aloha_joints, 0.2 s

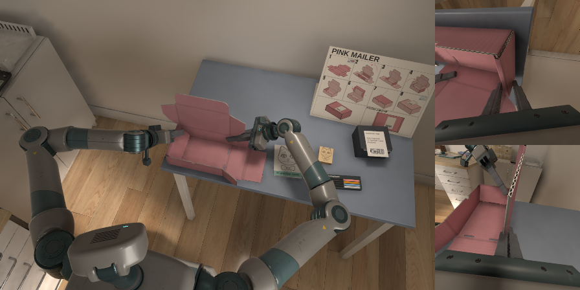R joints 68 41 -63 85 -62 66 -58, 677 -105 53, 0 83 -55, 100 0 0, 2. L joints 83 44 -85 127 -136 70 -82, 650 111 57, 67 -28 -69, -1 92 -39, 30. Torso joints 507. Base. Camera -22 -260 1207, 49 15 -86, 24 -97 -3
[1.441, 0.766, -1.487, 2.208, -2.375, 1.227, -1.434, 0.23, 1.190, 0.721, -1.104, 1.475, -1.076, 1.146, -1.018, 0.02, 0.507, 0.000, 0.000, 0.000]

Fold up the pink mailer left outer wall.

[1.447, 0.658, -1.590, 2.235, -2.579, 1.454, -1.414, 0.18, 1.182, 0.715, -1.107, 1.471, -1.078, 1.146, -1.028, 0.00, 0.507, 0.000, 0.000, 0.000]
